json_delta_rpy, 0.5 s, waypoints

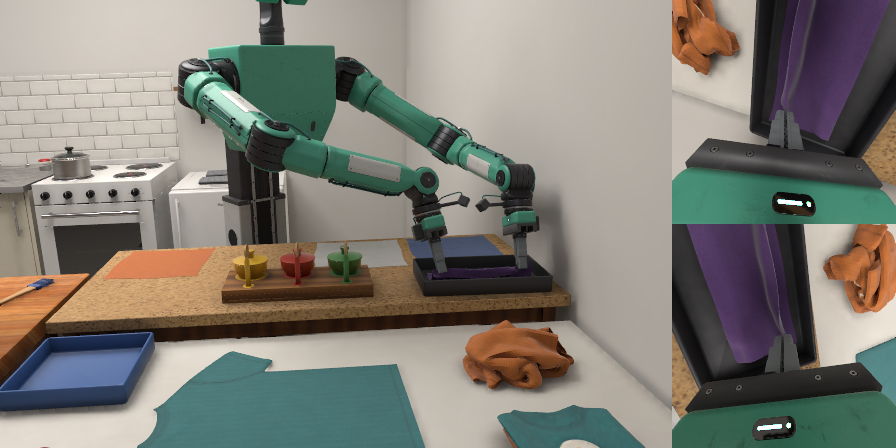R 686 60 51, 39 -5 -92, 77 -53 36, 2. L 792 221 51, 28 -20 -94, -77 54 -35, 2. Base. Camera 1605 -915 503, -78 57 -25, 59 80 -3

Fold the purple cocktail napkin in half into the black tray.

{"right": {"position": {"x": 5.1, "y": -3.7, "z": -0.3}, "rotation": {"roll": -0.7, "pitch": -0.9, "yaw": -0.5}, "grip": 0.01}, "left": {"position": {"x": 6.7, "y": -5.1, "z": -0.8}, "rotation": {"roll": -0.7, "pitch": -0.8, "yaw": 0.0}, "grip": 0.00}}
